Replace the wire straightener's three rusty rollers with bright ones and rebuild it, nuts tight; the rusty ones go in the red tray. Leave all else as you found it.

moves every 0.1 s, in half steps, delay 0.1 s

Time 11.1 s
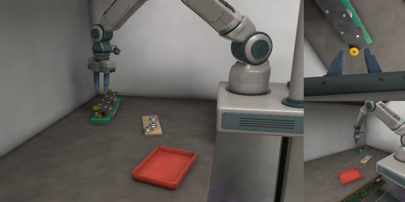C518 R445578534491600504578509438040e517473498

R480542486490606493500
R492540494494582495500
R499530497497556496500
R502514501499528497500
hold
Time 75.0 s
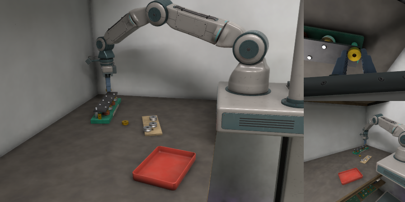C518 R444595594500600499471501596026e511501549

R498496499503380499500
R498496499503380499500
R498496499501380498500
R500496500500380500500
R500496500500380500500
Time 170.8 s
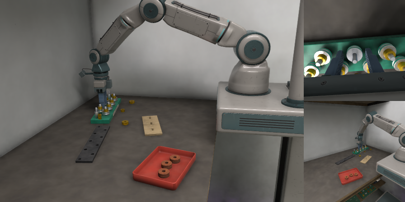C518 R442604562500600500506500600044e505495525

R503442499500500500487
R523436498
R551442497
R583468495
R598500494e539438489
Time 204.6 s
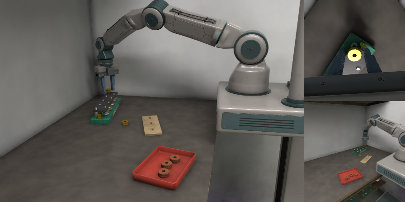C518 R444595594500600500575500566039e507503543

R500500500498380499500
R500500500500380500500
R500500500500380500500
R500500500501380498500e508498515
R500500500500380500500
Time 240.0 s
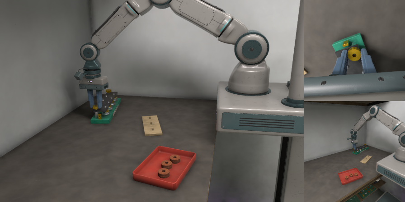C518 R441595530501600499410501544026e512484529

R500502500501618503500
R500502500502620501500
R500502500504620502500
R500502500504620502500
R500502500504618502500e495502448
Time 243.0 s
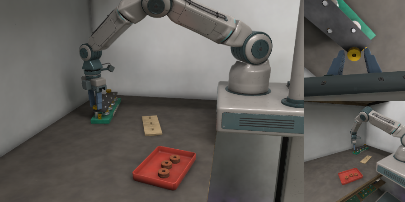C518 R441595530500600500578500437039e507490495

R500498500500380500500
R500500500498380499500
R500500500499380497500
R499500502501382498500
R500500500500382500500
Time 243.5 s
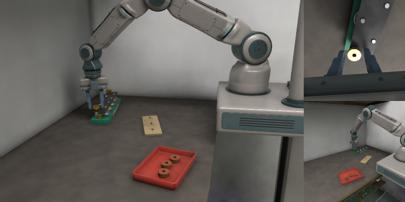C518 R441595530500600500593500536039e508486505

R500500500500380500500
R500500500498380499500
R500500500498380499500e503496533
R500500500500382500500
R501500498500382500500
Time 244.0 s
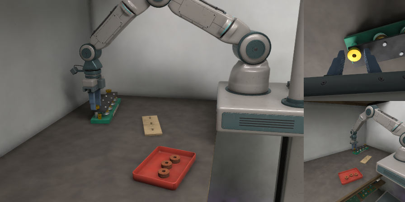C518 R440595530500600499515501599039e510484515

R502500501501380498500
R501500503501380498500
R500500500500380500500
R500500500500382500500
R500500500500382500500
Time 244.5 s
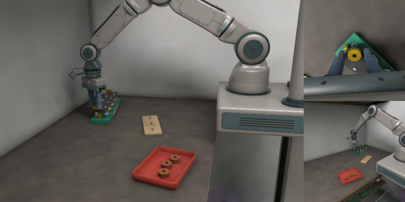C518 R441595530500600500422500563039e511483524

R500500500501382498500
R500500500501380498500
R500500500498380499500
R500500500498380499500
R500500500500382500500
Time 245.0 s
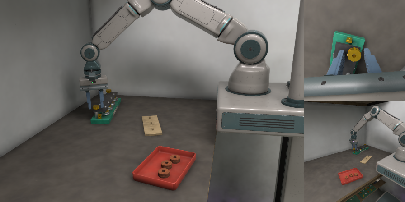C518 R441595530500600500407500464039e512485534

R500500500500382500500
R500500500500388500500
R501500503500426500500
hold
hold
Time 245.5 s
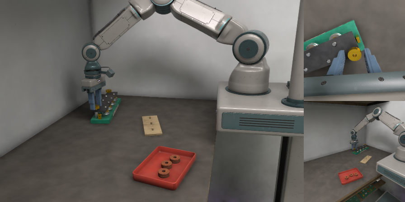C518 R441595530500600500465500406039e514488543

R500500500500500500461
hold
R500500500
hold
R500500500500508500500
R500500500500548500500
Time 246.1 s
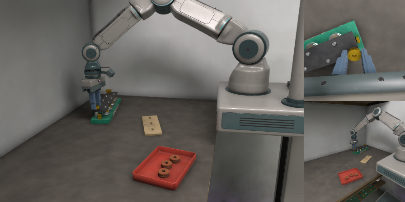C518 R441595530500600500466500406026e514488543

R500500500500590500500
R500500500500614500500
R500500500500618500500
R500500500499620502500
R500500500499620502500
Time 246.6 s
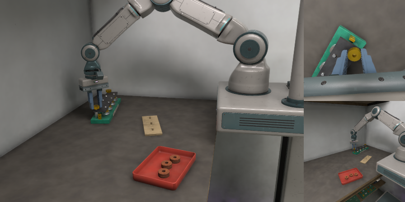C518 R441595530500600500412500452026e513486537

R500500500499620502500
R500500500501618503500
R500500500501618503500
R500500500501620503500
R500500500501620503500
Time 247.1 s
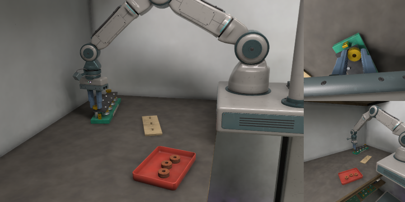C518 R441595530501600499415501552026e511484527

R500500500502620501500
R500500500502620501500
R500500500502620501500
R500500500502618501500
R500500500502618501500
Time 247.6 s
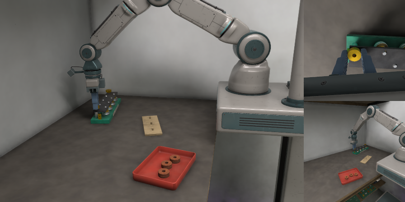C518 R441595530500600499503501600026e510484518

R500500500502620501500e495508448
R500500500503620499500
R500500500503620499500
R500500500503618499500
R500500500503618499500
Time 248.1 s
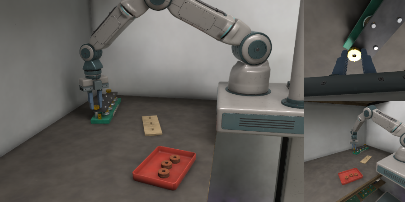C518 R441595530499600499588501547026e509485507

R500500500503620499500
R500500500503620499500
R500500500501620498500
R500500500501618498500
R500500500501620498500
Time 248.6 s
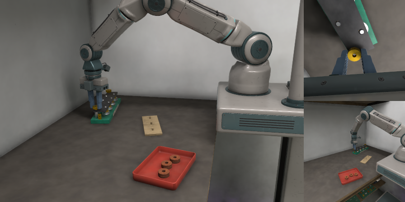C518 R440595530499600500585500448026e507489498

R500500500501620498500
R500500500501612498500
R500500500500572500500
R500500500500530500500
hold
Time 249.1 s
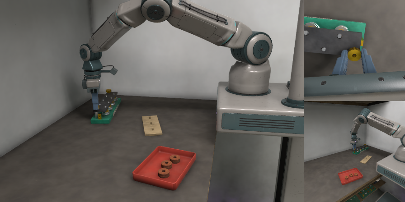C518 R440596530500600500509500400026e506494490

hold
R500500500500500500512
hold
hold
hold
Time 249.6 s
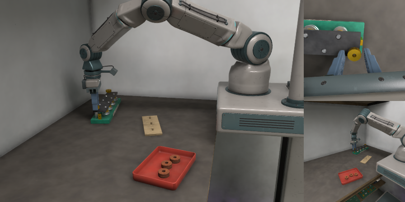C518 R440595530500600500506500400038e506494490

R500500500500492500500
R500500500501454498500
R500500500501410498500
R502498501498386499500
R502500501498380499500e503480529
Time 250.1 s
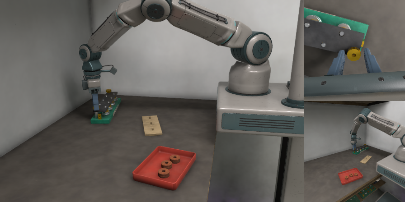C518 R440596530500600501536501407038e507492492

R502498501500380500500
R500500500500380500500
R500500500498380499500
R499500502500380500500
R500500500500382500500
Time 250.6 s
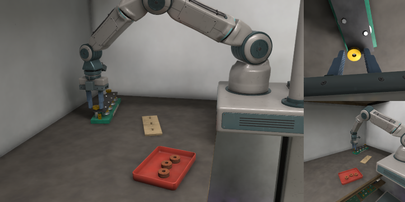C518 R441595530500600500599500485038e508487501

R500498500501382498500
R500500500501380498500
R500500500498380499500
R500500500498380499500
R499498502500382500500
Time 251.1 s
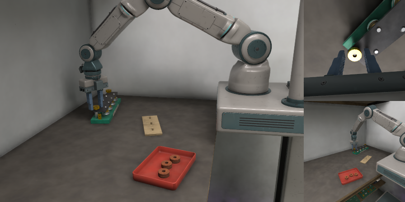C518 R441596529500600500563500578038e509484511

R500500500500382500500
R501500498500380500500
R502500501501380498500
R500500500501380498500
R500500500501382498500
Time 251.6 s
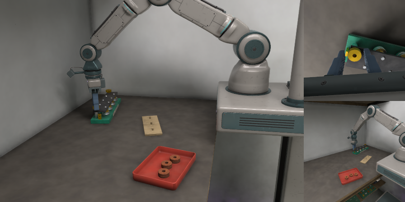C518 R441595530500600500464500593038e510483521

R500500500498382499500
R502500501498380499500
R500500500500380500500
R500500500500380500500
R500500500500382500500e505508530
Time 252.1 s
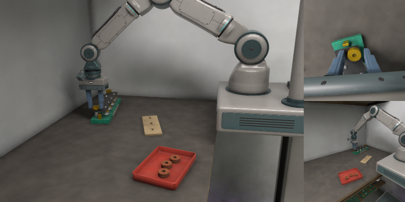C518 R441595530500600500401500515038e512485531

R501500503500382500500
R501500498500382500500
R501500498500380500500
R500500500501388498500
R499500502501426498500
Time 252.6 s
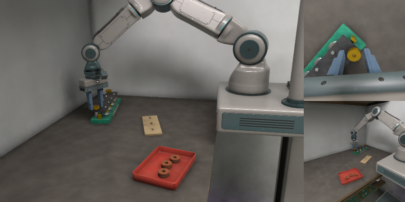C518 R441595530500600500437500422038e513487540

R500500500500470500500
hold
R500498500500502500462
hold
hold
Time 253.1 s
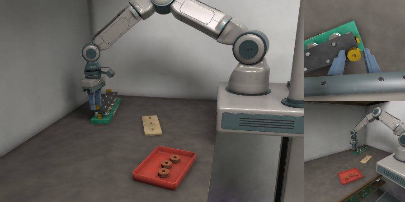C518 R441595530500600500465500406027e514488542

hold
R500500500500508500500
R500500500500546500500
R500500500500588500500
R500500500499614502500
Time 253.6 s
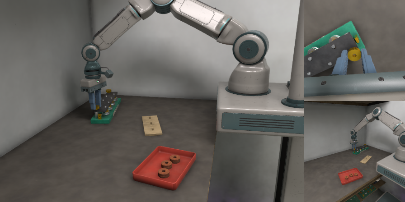C518 R441595530500600500447500415026e513488541

R500500500499620502500
R500500500499620502500
R500500500499620502500
R500500500501620503500
R500502500501618503500
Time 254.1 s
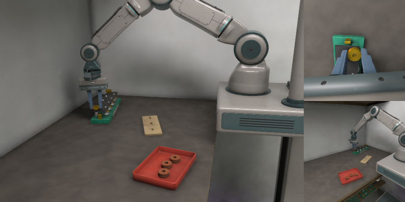C518 R441595530501600500400501503026e512485533

R500502500501618503500
R500502500501620503500
R500502500502620501500
R500502500504620502500
R500502500504618502500
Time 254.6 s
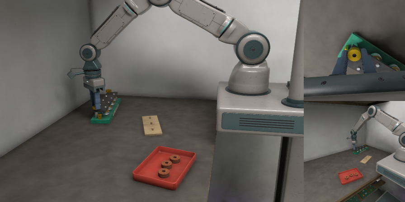C518 R441595530501600499453501588026e511484523

R500502500504618502500
R500502500504620502500
R500502500504620500500
R500502500503620499500
R500502500503618499500
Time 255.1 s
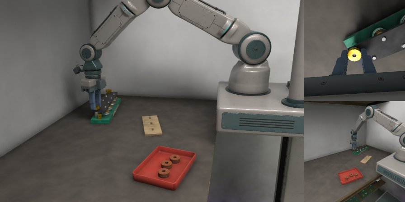C518 R441595530500600499553501585026e509484514

R500502500503618499500
R500502500503620499500
R500502500503620499500e492518449
R501502498503620499500
R501502498501618498500
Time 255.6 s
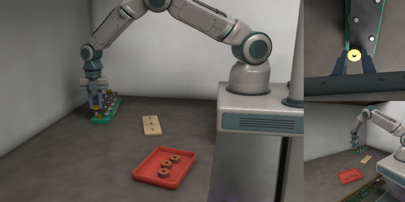C518 R441596530499600499600501497026e508486504

R501502498501618498500
R501502498501620498500
R501502498501620498500
R501502498501620498500
R501502498499612497500
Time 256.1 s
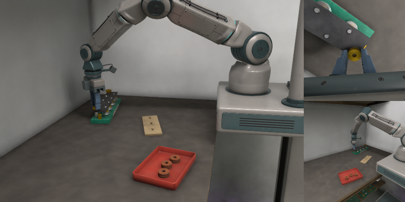C518 R441596530499600500548501412026e507491494

R500502500499572497500
R500500500501530498500
hold
hold
R501500498498500499512
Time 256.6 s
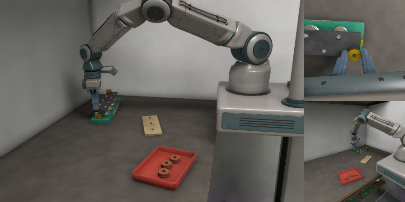C518 R441596530500600500506501400026e506494490

hold
hold
hold
R499500502501492498500
R499500502500452500500
R500500500500410500500
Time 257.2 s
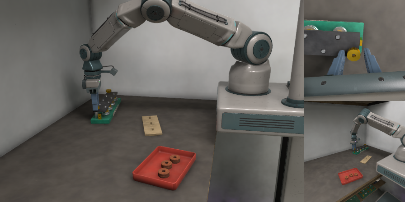C518 R441596530500600500508500400038e506494490

R501498503500386500500
R502500501500382500500
R500500500500380500500e503484529
R500500500500380500500
R500500500501380498500
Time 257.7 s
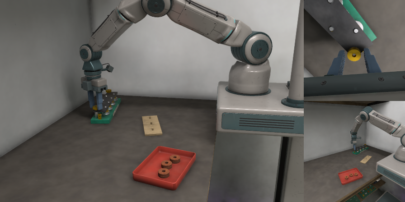C518 R441596530500600500584500446038e507489497

R499498502500380500500
R500500500498380499500
R500498500498382499500
R500500500501382498500
R500500500500380500500
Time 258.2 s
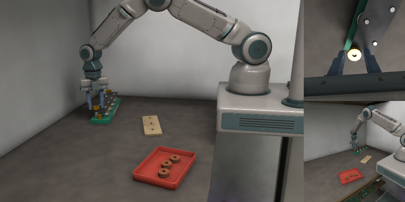C518 R441596530500600500589500546038e508486507

R501500498500380500500
R502500501500380500500
R500500500501380498500
R500500500501382498500
R500500500499382497500
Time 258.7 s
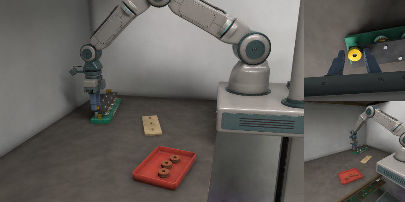C518 R441596530500600500505500600038e510484517

R502500501498382499500
R499502502500380500500
R500502500500380500500
R500500500500380500500e504504531
R500500500500382500500
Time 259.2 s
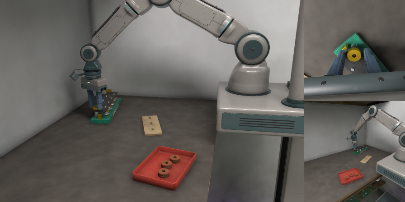C518 R441596530500600500416500554038e511484527

R500500500500382500500
R500500500501380498500
R499498502501380498500
R500500500500380500500
R501502498498382499500
